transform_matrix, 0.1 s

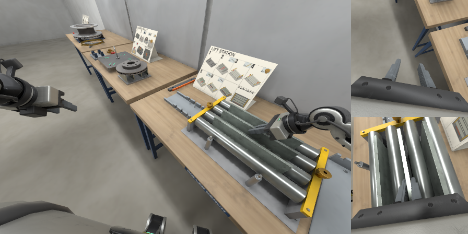R 486 -249 105, 35 45 -82, 79 -61 0, 10. L 339 454 230, 50 21 -84, 38 -93 0, 46. Base. Head 11 46. Camera 120 16 502, 68 14 -72, 20 -98 0
right matrix: 0.504 0.790 0.348 0.486 0.648 -0.613 0.452 -0.249 0.571 -0.002 -0.821 0.105; gripper: 0.010
left matrix: 0.776 0.380 0.503 0.339 0.318 -0.925 0.207 0.454 0.544 0.000 -0.839 0.230; gripper: 0.046
base: 0.000 0.000 0.000
head: 0.200 0.801

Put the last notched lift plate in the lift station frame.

right matrix: 0.506 0.789 0.348 0.485 0.646 -0.615 0.453 -0.249 0.571 -0.004 -0.821 0.106; gripper: 0.000
left matrix: 0.776 0.380 0.504 0.338 0.319 -0.925 0.206 0.454 0.545 0.000 -0.839 0.231
